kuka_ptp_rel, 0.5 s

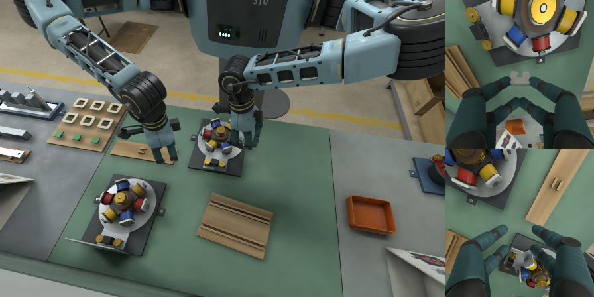R joints 107 46 -116 116 95 -73 -139, 415 -162 115, -1 0 -100, -90 -43 1, 37, tips 19 -26 131, 19 27 131, -19 26 131, -19 -26 131. L joints 108 17 -114 121 93 -80 85, 336 63 111, 9 24 -97, -96 27 -2, 25, tips 19 21 130, 19 -21 131, -19 -5 127, -19 5 127. Torso joints 686. Base. Camera 704 50 647, -52 -9 -85, -18 98 0

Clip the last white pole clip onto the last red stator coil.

R: GRIP(36.3)
L: PTP_REL {A1 -2.61, A2 -3.69, A3 -0.82, A4 1.20, A5 -0.26, A6 1.48, A7 13.84}
L: GRIP(10.8)
